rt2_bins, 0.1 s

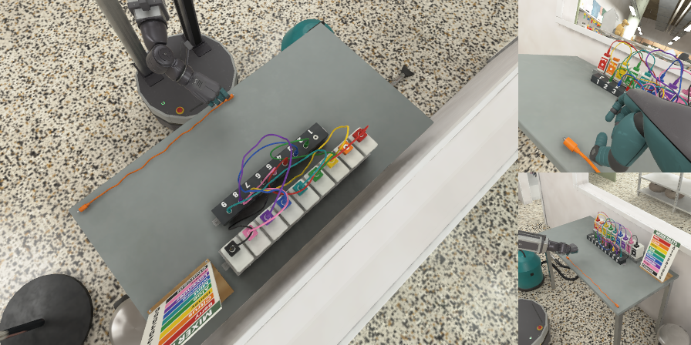R 589 -78 84, 8 36 -93, 94 28 19, 8, tips 18 29 104, 18 67 105, 6 36 87, -8 31 78, -18 33 71. Base. Camera 1078 -308 948, -20 18 -96, 61 79 2

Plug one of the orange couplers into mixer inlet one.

0 126 129 116 140 142 116 234 128 128 128 128 128 128 128 128 128 128 128 128 128 128 128 128 128 128
